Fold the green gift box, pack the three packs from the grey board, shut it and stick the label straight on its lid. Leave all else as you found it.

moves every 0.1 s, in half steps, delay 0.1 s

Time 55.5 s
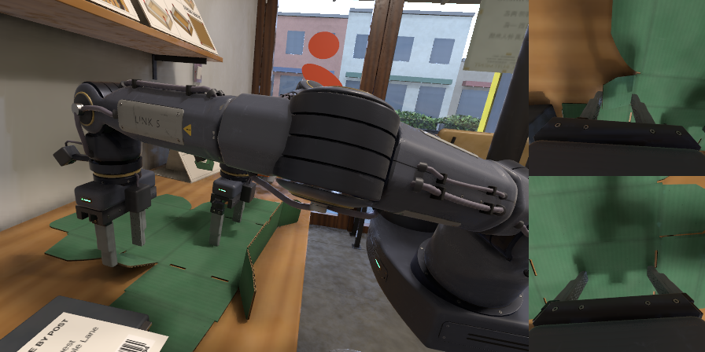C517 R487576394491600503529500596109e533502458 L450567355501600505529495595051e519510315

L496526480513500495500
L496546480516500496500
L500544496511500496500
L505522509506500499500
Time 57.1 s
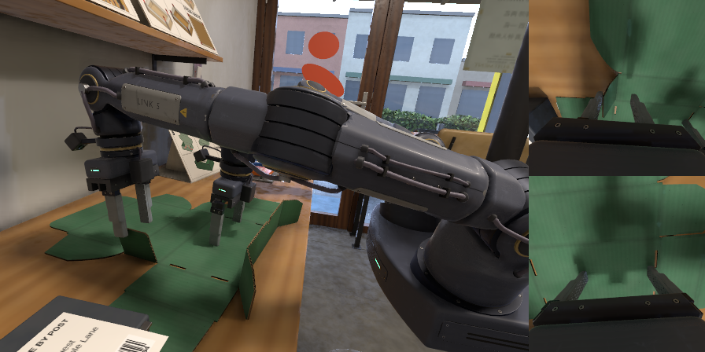C517 R487576394491600503529500596109e533502458 L450562365513599496529500596050e513511335

hold
L503498501
L503498501500500500460
L503498501500500500460
L503500501500500500460
hold
L502500499500500500464
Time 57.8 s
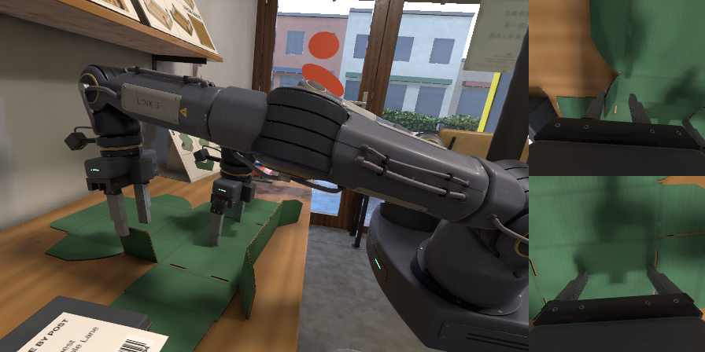C517 R487576394491600503529500596109e533502458 L450562365513599496530501596029e513511335

hold
hold
hold
L503498501
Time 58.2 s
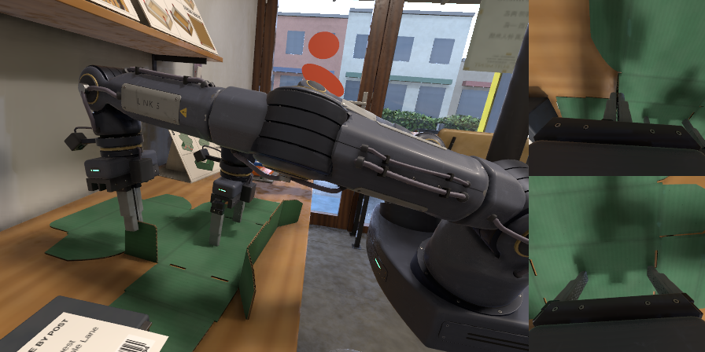C517 R487576394491600503529500596109e533502458 L450562365513599496530500595002e513511335

L506494499501500502500
L512490498500500504500
L521484493500500504500
L531480490502500504500
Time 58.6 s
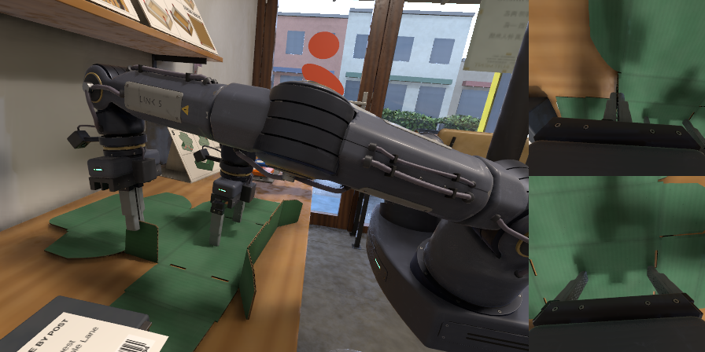C517 R487576394491600503528500596109e533502458 L451561365509600496530501595002e515508329

L542478488503500505500
L550480486501500506500
L555486483502502508500e534476433
L560494485504502507500e537482434
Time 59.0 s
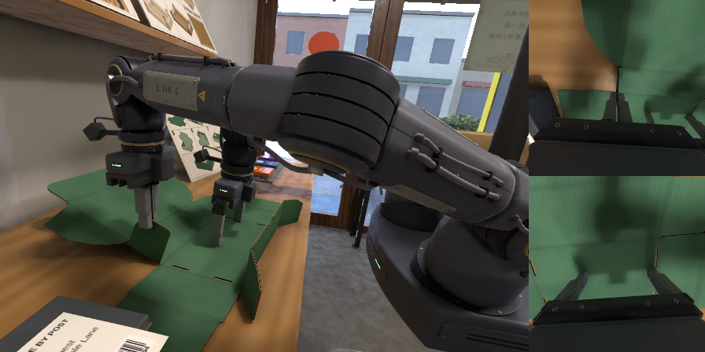C517 R487576394491600503527500596109e533502458 L458559362503600498529501596003e519504320

L562504484504502507500e539482438
L560516485503504505500e536486446
L556528485503504505500e535490451
L552536487502504504500e530500456
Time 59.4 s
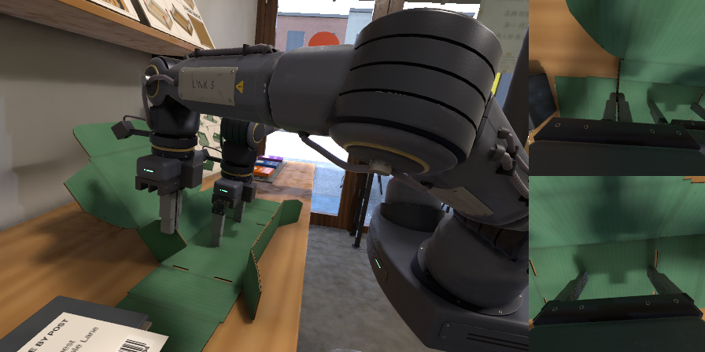C517 R487576394491600503527500596109e533502458 L469560359493600502529500596003e530498303

L544542489501502502500
L535544492501502502500
L522542495502502512500
L512540498505504522500
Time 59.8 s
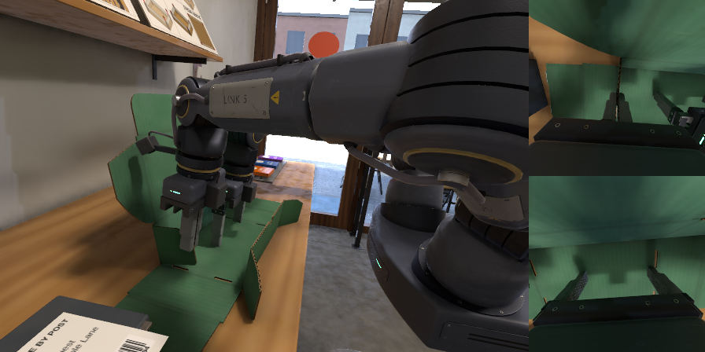C517 R487576394491600503527500596109e533502458 L476565357486599504529500596003e536498296

L506536499508502527500
L499528503508502527500e526506469
L495518503505502518500
L497518504
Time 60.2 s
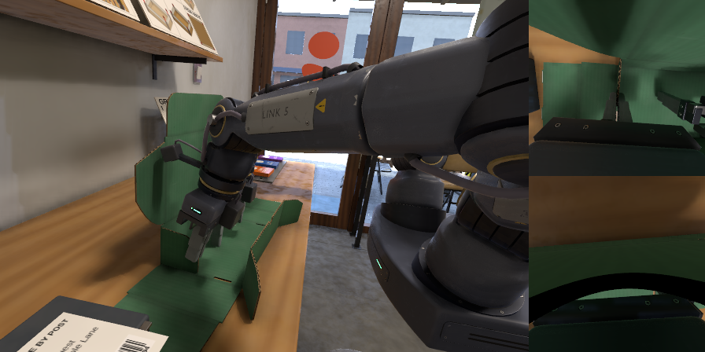C517 R487576394491600503527500596109e533502458 L478568356469594510529500596003e542497290

R506526503501502497500
hold
R507522505501502497460
R512492518494502501460
R521462534486502503460
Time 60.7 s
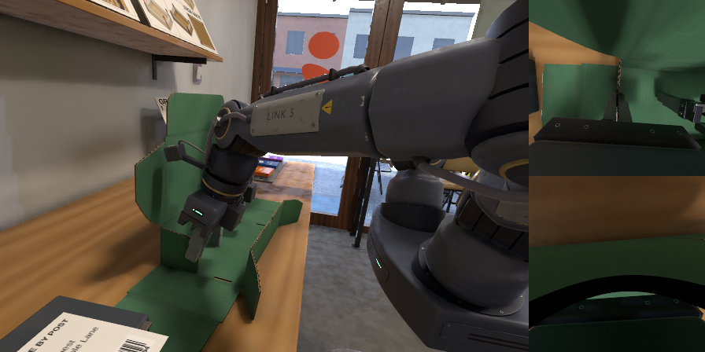C517 R487576394491600502527500596109e534502459 L477568356468594510530500595002e543496290

R523446549476500506500e538470598
R523450558472498507460e547478609
R523472570468498508460e556492622
R524486576466498509460e565504626
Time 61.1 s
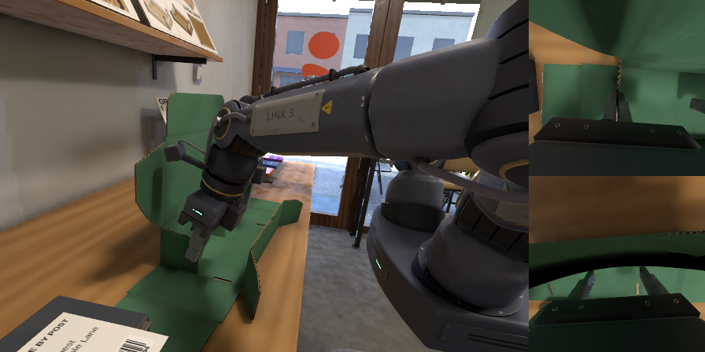C517 R491568403488599489527514595075e540497475 L477568356468594510530500595002e543497290

R526496580466498509460e573518624
R522498577466498509460e575530611
R514500579464498506460e577546606
R506500577463498504500e572562593
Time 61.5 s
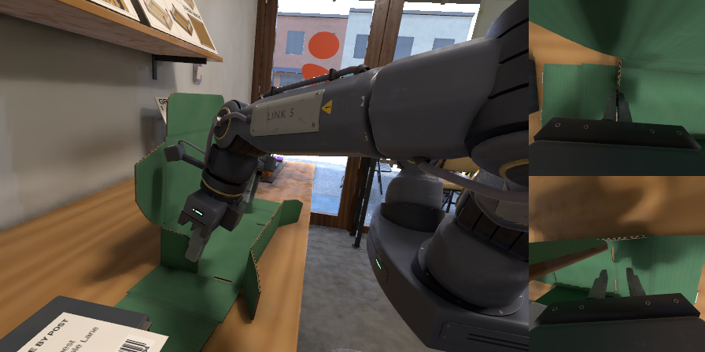C517 R497566420481591463523541588019e558502505 L477568356468594510530500596002e543497290

R495504574464498501500e561578578
R482506567466496501500
R463506557467496498500
R447506545470496499500
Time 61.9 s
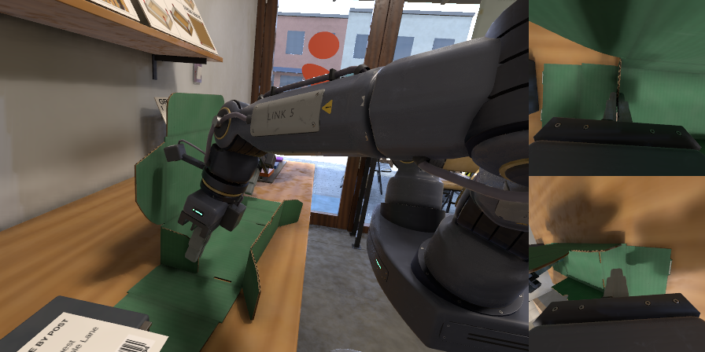C517 R495566433480580443521560577000e567515516 L477568356468594509530500596002e543497290

R426508532472496499500
R418510518477496499500e451570473
R439508486486498499500
R469506456
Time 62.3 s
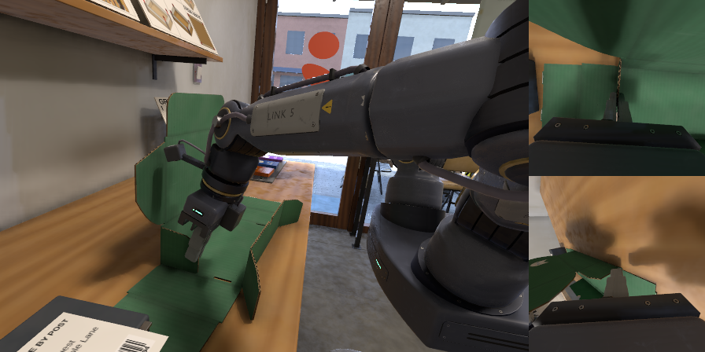C517 R479568441484566427520575563000e560532513 L477568356468594509530500596002e543496290

R484504438
R491504443
R515504464504502503500
R540502485507504505500e529486523
